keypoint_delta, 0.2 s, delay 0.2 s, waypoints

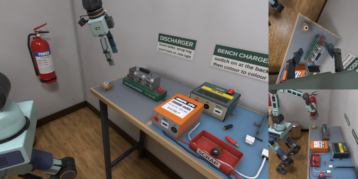R -90 229 720, 28 93 25, 4 -27 96, 90. Base. Camera 417, 1 49 87, 100 -3 0

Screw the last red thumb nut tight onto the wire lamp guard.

done
